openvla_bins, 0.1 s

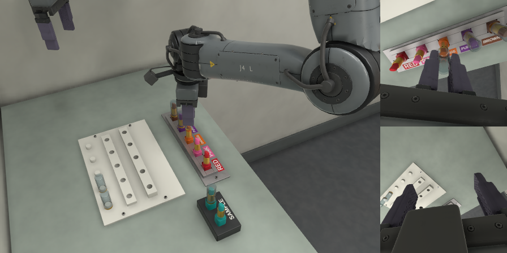R -334 -237 849, 1 73 69, 11 -68 72, 94. L -3 -24 852, 1 73 69, 8 -68 72, 19. Base. Camera 668, -1 -73 -69

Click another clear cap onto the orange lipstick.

128 128 128 128 128 128 255 128 132 131 128 128 128 1 128 128 128
